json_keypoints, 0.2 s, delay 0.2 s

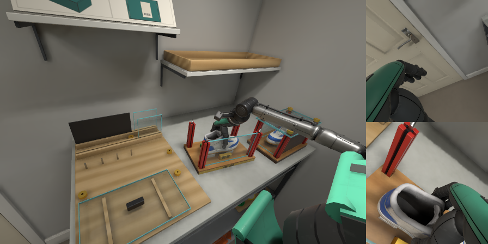R 398 -564 78, -14 3 -99, 94 -32 -14, 56, tips 16 8 125, 21 79 126, 4 80 125, -13 82 121, -28 78 110. L 445 286 371, 0 1 -100, -100 0 0, 96, tips 15 12 123, 21 -106 124, 4 -106 125, -13 -107 122, -28 -104 102. Base. Head -42 26. Camera 128 -61 492, 61 -60 -52, -66 -75 9
{"right": {"points": [414.5, -567.4, 196.4, 362.1, -552.2, 83.0, 433.6, -576.2, 72.3], "thumb": [15.6, 8.3, 124.6], "index": [21.0, 78.6, 125.5], "middle": [4.2, 80.4, 125.3], "ring": [-12.5, 82.4, 121.3], "little": [-27.8, 77.8, 109.6]}, "left": {"points": [444.6, 285.0, 490.5, 386.5, 285.5, 370.6, 502.5, 285.7, 370.5], "thumb": [15.1, 12.0, 123.1], "index": [21.1, -105.7, 124.2], "middle": [4.0, -106.2, 125.3], "ring": [-12.5, -106.9, 121.5], "little": [-28.1, -104.4, 102.2]}, "base": [0.0, 0.0, 0.000], "head": [-0.728, 0.451]}

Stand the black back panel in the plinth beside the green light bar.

{"right": {"points": [414.6, -567.4, 197.0, 355.5, -550.0, 84.5, 440.4, -578.5, 71.9], "thumb": [14.6, 3.8, 124.7], "index": [21.0, 89.1, 125.4], "middle": [4.2, 88.6, 125.3], "ring": [-12.5, 89.6, 121.2], "little": [-27.7, 91.1, 108.5]}, "left": {"points": [444.7, 284.8, 490.6, 386.6, 285.4, 370.6, 502.6, 285.6, 370.5]}, "base": [0.0, -0.1, 0.000]}
